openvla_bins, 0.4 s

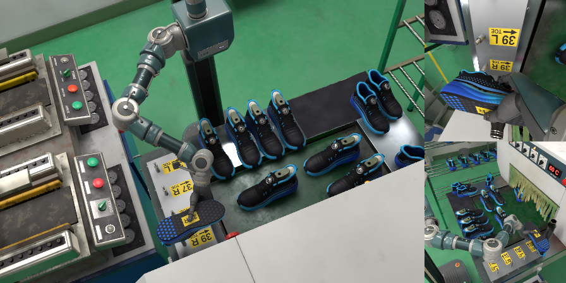R -68 283 1639, -23 90 -36, 22 41 88, 70, tips 15 10 126, 21 99 126, 4 92 126, -12 89 121, -28 92 108. Base. Camera 1711, -11 -51 -85

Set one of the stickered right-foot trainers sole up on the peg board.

130 134 131 128 127 126 147 128 128 128 128 128 128 128 128 128 128 128 128 128 128 128 128 128 128
